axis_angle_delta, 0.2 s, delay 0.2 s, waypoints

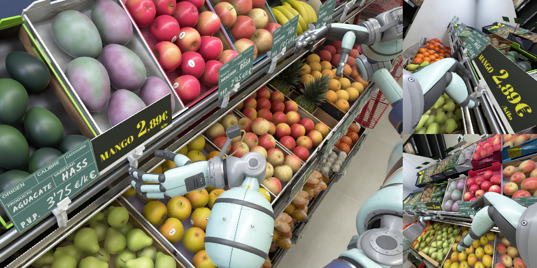R 370 -57 1504, 13 80 -59, 94 10 33, 96, tips 15 -12 123, 21 106 124, 4 106 125, -13 107 122. L 526 397 1386, 98 0 -20, 0 -100 0, 57, tips 15 -11 125, 21 -83 126, 4 -83 125, -12 -83 122. Camera 115 735 1883, 48 -61 -62, -78 -63 1

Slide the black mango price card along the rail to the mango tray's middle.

right position: 0.1 0.0 0.0
left position: 2.7 0.2 -0.5; rotation: 0.74 -0.26 -0.63 0.1; gripper: 4.5; thumb: 0.0 -0.5 0.0; index: 0.0 0.8 0.0; middle: 0.0 0.8 0.0; ring: 0.0 0.7 0.0
